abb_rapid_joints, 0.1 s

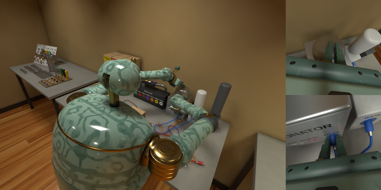R joints 99 17 -100 75 78 -76 91, 690 -81 62, 55 -2 -83, 0 -100 2, 17. L joints 109 6 -90 53 84 -47 38, 780 -29 255, 73 -41 -55, -50 -87 -1, 7. Torso joints 221. Base. Camera -185 -346 732, 70 50 -51, 60 -80 4
T_ROB_R: MoveAbsJ [99.5,16.6,-100.0,75.4,78.2,-76.2,91.0], vmax, fine, tool0;
T_ROB_R: g_MoveTo 16.5;
T_ROB_L: MoveAbsJ [108.6,6.2,-89.9,52.7,84.0,-46.9,38.4], vmax, fine, tool0;
T_ROB_L: g_MoveTo 7.1;
Set_torso [220.8];
Set_base [0.0,0.0,0.0];

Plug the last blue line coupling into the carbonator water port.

T_ROB_R: MoveAbsJ [99.2,16.2,-99.8,74.1,76.5,-75.0,90.7], vmax, fine, tool0;
T_ROB_R: g_MoveTo 0.3;
T_ROB_L: MoveAbsJ [107.2,4.4,-89.8,48.8,86.5,-47.6,35.0], vmax, fine, tool0;
T_ROB_L: g_MoveTo 8.5;
Set_torso [219.7];
